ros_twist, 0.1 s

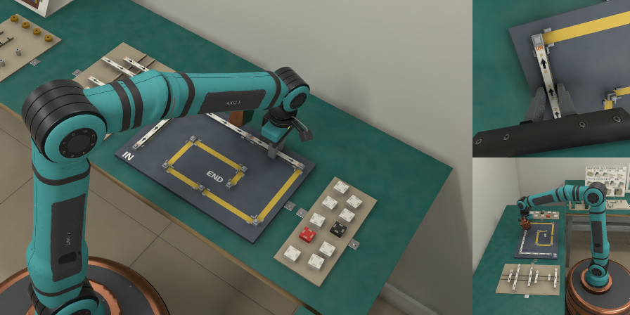R 574 -361 19, 0 0 -100, -97 24 0, 23. Camera -392 -541 1179, 60 18 -78, 36 -93 7

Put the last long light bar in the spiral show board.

twist: {linear: {x: 0.003, y: 0.018, z: 0.093}, angular: {x: 0.00, y: 0.00, z: 0.00}}
gripper: {position: 0.023}
